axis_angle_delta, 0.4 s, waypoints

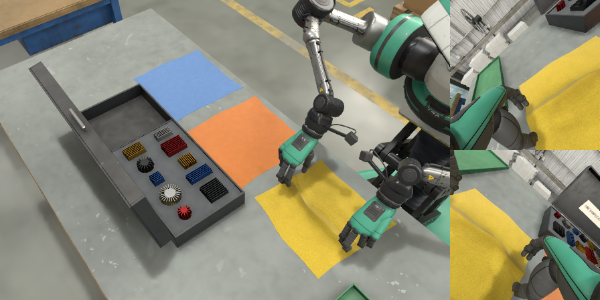R 591 -122 41, -1 0 -100, 100 0 -1, 52, tips 15 14 124, 23 80 126, 6 80 125, -10 40 66, -21 39 59. L 609 112 43, -1 1 -100, -100 0 1, 52, tips 15 -14 124, 24 -80 125, 6 -81 125, -10 -41 66, -21 -39 59. Base. Camera 1171 340 1003, -38 -52 -76, -79 61 -2

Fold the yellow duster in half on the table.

right position: 0.0 0.0 -2.6; rotation: 0.46 -0.88 -0.14 0.1; gripper: 5.2; thumb: 0.0 -0.1 0.1; index: 0.0 0.0 0.0; middle: 0.0 0.0 0.0; ring: 0.0 0.0 -0.1; little: 0.0 0.0 -0.1
left position: 0.1 -0.1 -2.8; gripper: 5.2; thumb: 0.0 -0.1 0.0; index: 0.0 0.0 0.0; middle: 0.0 0.0 0.0; ring: 0.0 0.0 -0.1; little: 0.0 0.0 -0.1
